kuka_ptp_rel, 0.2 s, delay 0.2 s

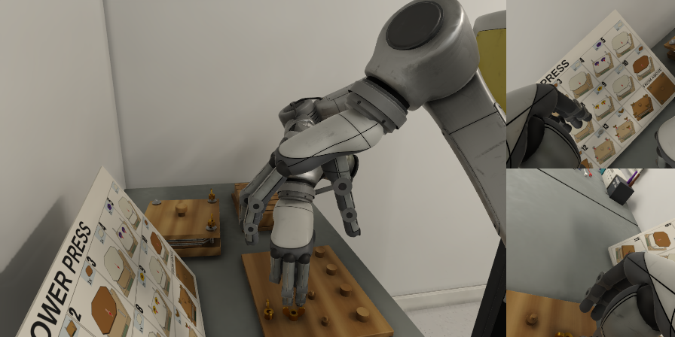R joints 58 27 -77 113 46 -56 26, 500 119 78, 0 0 -100, 28 96 0, 27, tips 15 29 135, 25 72 136, 7 72 135, -11 43 71. L joints 35 43 -26 144 37 -115 62, 520 219 257, 0 0 -100, -100 0 0, 104, tips 9 10 133, 25 -112 135, 6 -113 135, -11 -113 131. Torso joints 739. Base. Camera 599 571 454, -5 -94 -33, -100 5 2

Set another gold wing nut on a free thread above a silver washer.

R: PTP_REL {A1 -1.60, A2 -0.59, A3 -0.91, A4 -1.90, A5 -1.41, A6 1.55, A7 -0.94}
R: GRIP(27.6)
